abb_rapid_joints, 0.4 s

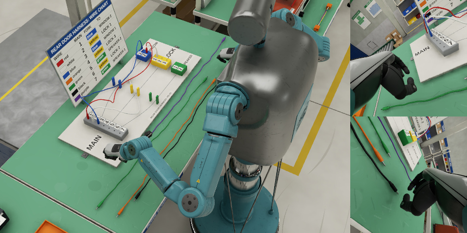R joints -39 36 3 137 -7 -60 24, 275 -371 33, 6 -36 -93, 100 5 4, 5, tips 18 32 106, 18 62 108, 7 43 74. L joints -14 51 2 122 28 -57 42, 406 372 77, 11 -11 -99, -98 -20 -9, 5, tips 18 -32 106, 18 -62 108, 6 -43 74. Torso joints 391. Base. Camera -252 1070 1443, 32 -56 -77, -87 -49 -1
T_ROB_R: MoveAbsJ [-38.9,35.6,3.3,137.2,-7.0,-60.3,23.5], vmax, fine, tool0;
T_ROB_R: g_MoveTo 5.4;
T_ROB_R: Set_thumb [18.0,32.1,106.3];
T_ROB_R: Set_index [18.2,61.8,108.0];
T_ROB_R: Set_middle [6.7,43.2,74.0];
T_ROB_L: MoveAbsJ [-13.9,51.4,2.4,122.2,28.2,-57.0,42.5], vmax, fine, tool0;
T_ROB_L: g_MoveTo 5.4;
T_ROB_L: Set_thumb [17.7,-32.3,106.3];
T_ROB_L: Set_index [18.0,-62.0,108.0];
T_ROB_L: Set_middle [6.0,-43.5,73.9];
Set_torso [391.5];
Set_base [0.0,0.0,0.0];

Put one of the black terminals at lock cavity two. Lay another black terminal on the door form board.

T_ROB_R: MoveAbsJ [-38.9,35.6,3.2,137.2,-7.0,-60.3,23.5], vmax, fine, tool0;
T_ROB_R: g_MoveTo 5.5;
T_ROB_R: Set_thumb [18.0,32.2,106.3];
T_ROB_R: Set_index [17.4,61.4,107.4];
T_ROB_R: Set_middle [6.7,43.2,74.2];
T_ROB_L: MoveAbsJ [-36.8,53.6,13.1,127.1,17.1,-51.4,36.5], vmax, fine, tool0;
T_ROB_L: g_MoveTo 4.9;
T_ROB_L: Set_thumb [17.6,-32.3,106.4];
T_ROB_L: Set_index [17.9,-61.7,108.0];
T_ROB_L: Set_middle [6.0,-43.6,74.2];
Set_base [0.1,0.0,0.0];
